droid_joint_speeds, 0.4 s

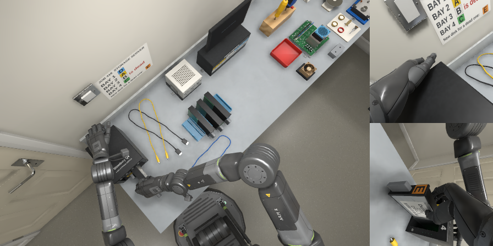R joints 112 5 -137 99 -14 -13 86, 482 104 108, 58 15 -80, -17 98 7, 21, tips 15 34 124, 24 69 125, 6 70 124, -10 43 56, -22 42 51. L joints 60 15 -40 54 27 -46 26, 742 152 108, 30 -15 -94, -95 2 -31, 0, tips 65 -96 80, 23 -80 105, 5 -84 111, -13 -78 106, -32 -68 91. Torso joints 340. Base. Camera 420 -52 1069, 19 -12 -97, -54 -84 0

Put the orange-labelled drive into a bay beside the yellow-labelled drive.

[-0.04, 0.00, 0.02, -0.10, -0.01, 0.08, -0.01, 0.94, 0.000, 0.000, 0.000, 0.000, 0.000, 0.000, 0.000, 0.000, 0.000, 0.000, 0.000, 0.000, 0.000, 0.000, 0.000, 0.00, 0.00, 0.00, 0.00, 0.00, 0.00, 0.00, 1.00, 0.000, 0.000, 0.000, 0.000, 0.000, 0.000, 0.000, 0.000, 0.000, 0.000, 0.000, 0.000, 0.000, 0.000, 0.000, 0.000, 0.000, 0.000, 0.000]
